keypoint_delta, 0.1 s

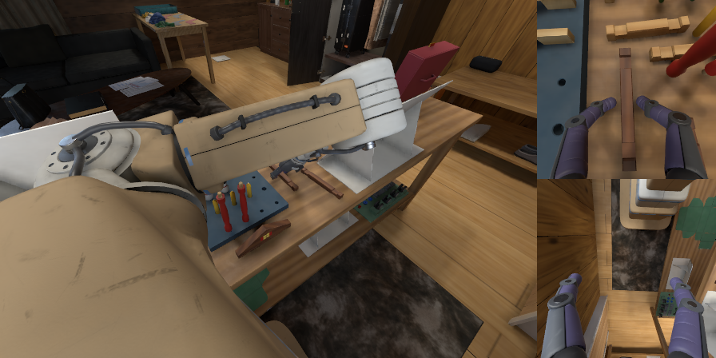R 381 232 -33, 0 100 0, -57 0 82, 126, tips 0 -74 146, 0 74 147. L 43 519 545, -28 87 41, 83 0 56, 28, tips 0 23 146, 0 -22 146. Base. Head 55 45. Camera 536, 0 71 70, 100 0 0

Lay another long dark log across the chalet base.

R500500500500500500500500500 L500500500490500493511500507t500494500i500509501 B500500500
